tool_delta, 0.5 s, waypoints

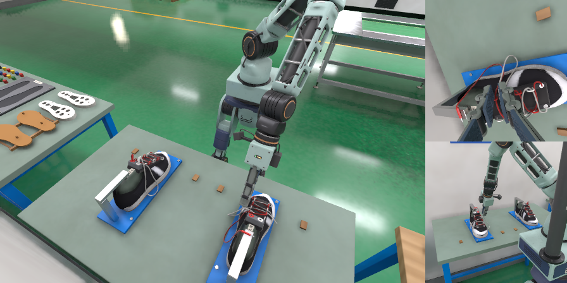R 107 549 318, -21 89 -40, 41 45 79, 12. Base. Camera 698, 1 71 71, 100 -2 0

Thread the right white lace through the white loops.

R501503519500500500503
